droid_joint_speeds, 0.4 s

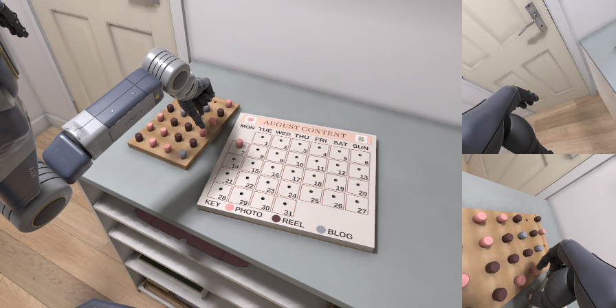R joints -47 26 70 92 -9 -63 -52, 537 -248 835, 9 -28 -96, 95 31 0, 22, tips 15 22 124, 15 73 125, 7 44 74, -10 40 63, -21 39 59. L joints 4 31 -2 108 2 -103 -1, 514 208 1006, 0 0 -100, -100 0 0, 96, tips 15 12 123, 21 -106 124, 4 -106 125, -13 -107 122, -28 -104 102. Torso joints 619. Base. Camera -80 -486 1353, 69 18 -70, 23 -97 -3

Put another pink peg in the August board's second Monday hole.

[-0.38, 0.26, -0.06, -0.30, -0.70, 0.27, 0.77, 0.77, 0.000, 0.000, 0.000, 0.000, 0.000, 0.000, 0.000, 0.000, 0.000, 0.000, 0.000, 0.006, 0.000, 0.000, 0.000, 0.00, 0.00, 0.00, 0.00, 0.00, 0.00, 0.00, 0.00, 0.000, 0.000, 0.000, 0.000, 0.000, 0.000, 0.000, 0.000, 0.000, 0.000, 0.000, 0.000, 0.000, 0.000, 0.000, 0.001, 0.000, 0.000, 0.000]
